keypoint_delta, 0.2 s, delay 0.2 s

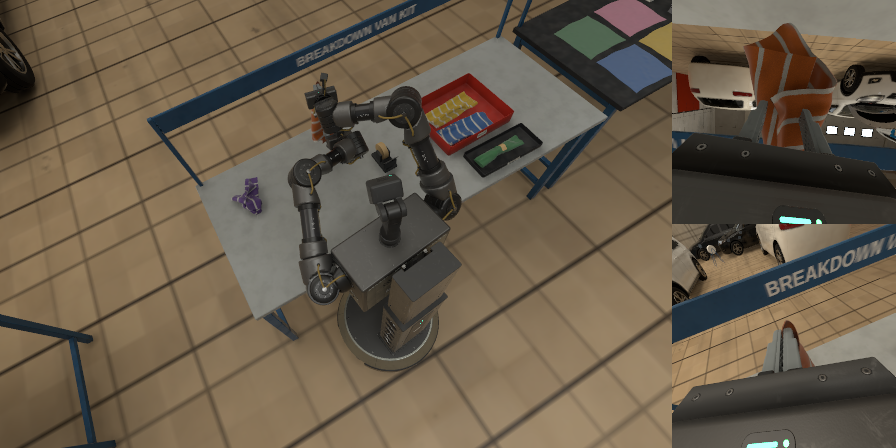R -160 958 1066, -24 34 91, 97 0 25, 2. L -128 1169 1033, -43 37 82, -90 -13 -41, 45. Base. Camera 1407, -8 89 45, 100 9 0

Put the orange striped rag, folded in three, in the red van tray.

R500500500496500499504500501 L499499499541506519461495483
